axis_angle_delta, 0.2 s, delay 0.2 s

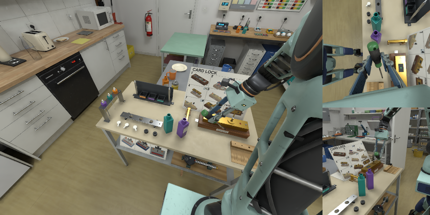R 416 36 232, -2 39 -92, 98 20 7, 33. Base. Camera -5 159 681, 65 20 -73, 30 -95 0

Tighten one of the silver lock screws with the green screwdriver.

position: 9.3 0.9 3.8; rotation: 0.93 0.33 0.19 25.9; gripper: 0.0
base: 0.0 0.0 0.0
